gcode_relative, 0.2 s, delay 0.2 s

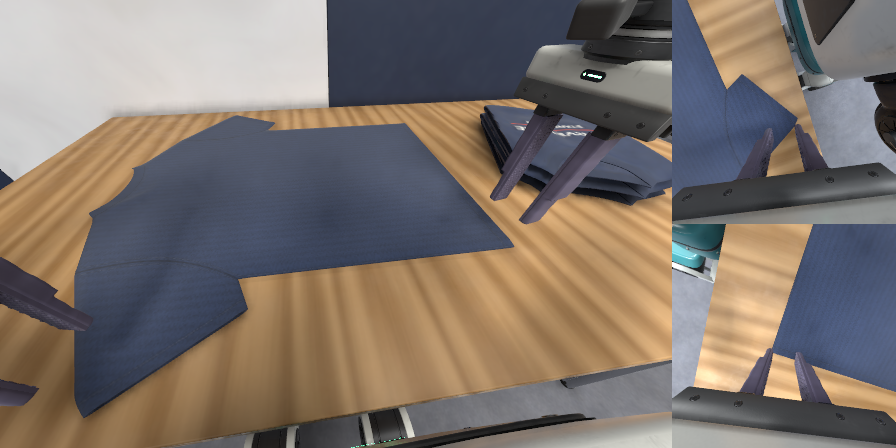R 354 -295 74, 0 0 -100, 99 17 0, 40. L 236 214 77, 0 0 -100, -98 19 0, 40. Base. Head -8 45. Camera 150 -11 274, 70 -10 -71, -14 -99 0

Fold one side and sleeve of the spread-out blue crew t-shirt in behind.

T1 G91 G1 X0.0 Y-0.7 Z-9.3 A-0.1 B0.0 C-3.4 S40.3
T2 G91 G1 X-0.9 Y-0.7 Z-9.2 A0.1 B0.0 C3.3 S40.2
